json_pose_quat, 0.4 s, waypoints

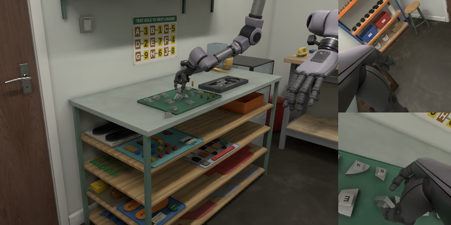R 381 -447 920, 17 2 -98, -9 -100 -4, 20, tips 15 22 125, 23 70 125, 5 44 75, -11 40 66, -27 38 59. L 592 425 1133, 0 0 -100, -100 0 0, 96, tips 15 12 123, 26 -105 124, 5 -106 125, -16 -106 122, -40 -102 103. Base. Camera 1327 884 1389, -52 -78 -35, -84 55 1
{"right": {"position": [0.381, -0.447, 0.920], "rotation": [0.014, -0.995, 0.045, -0.086], "gripper": 0.020, "thumb": [0.015, 0.022, 0.125], "index": [0.023, 0.070, 0.125], "middle": [0.005, 0.044, 0.075], "ring": [-0.011, 0.040, 0.066], "little": [-0.027, 0.038, 0.059]}, "left": {"position": [0.592, 0.425, 1.133], "rotation": [0.000, -0.707, 0.707, 0.000], "gripper": 0.096, "thumb": [0.015, 0.012, 0.123], "index": [0.026, -0.105, 0.124], "middle": [0.005, -0.106, 0.125], "ring": [-0.016, -0.106, 0.122], "little": [-0.040, -0.102, 0.103]}, "base": [0.000, 0.000, 0.000]}

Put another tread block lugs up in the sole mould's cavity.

{"right": {"position": [0.380, -0.448, 0.916], "rotation": [0.000, -0.978, 0.209, -0.001], "index": [0.023, 0.071, 0.125], "ring": [-0.011, 0.039, 0.066]}, "left": {"position": [0.593, 0.425, 1.133]}}
